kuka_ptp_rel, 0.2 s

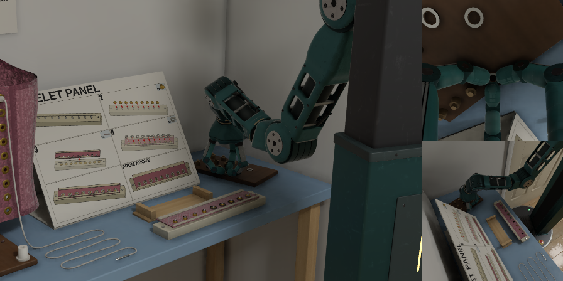R joints -13 21 87 -31 -82 -130, 537 45 761, 0 0 -100, -76 65 0, 10, tips 0 -13 136, 12 7 137, -12 7 137. Torso joints 617. Base. Camera -1028 729 1391, 88 -36 -30, -37 -93 3

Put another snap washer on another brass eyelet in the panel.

PTP_REL {A1 -0.01, A2 0.27, A3 1.48, A4 0.10, A5 -1.49, A6 -0.90}
GRIP(0.0)
SET_thumb({thumb_x 0.0, thumb_y 1.5, thumb_z -0.9})
SET_index({index_x -1.5, index_y -1.0, index_z -1.6})
SET_middle({middle_x 1.5, middle_y -0.5, middle_z -1.4})
